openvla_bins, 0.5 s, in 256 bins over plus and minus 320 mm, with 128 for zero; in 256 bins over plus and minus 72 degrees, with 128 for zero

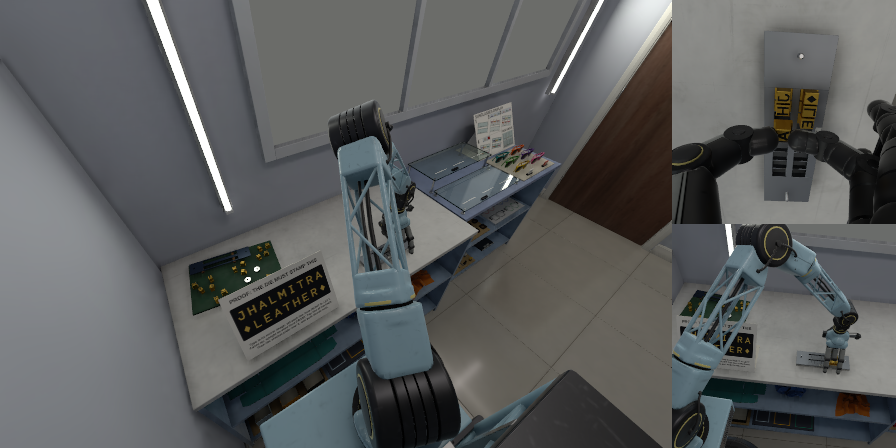R 245 70 1185, 1 73 69, 56 57 -61, 8, tips 0 -18 158, 30 94 176, 0 14 160, -30 95 176. Base. Camera 1731, 0 -72 -69

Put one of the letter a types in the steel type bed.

128 130 130 128 128 128 0 128 128 128 128 128 128 128 128 128 128 128 128 128 128 128
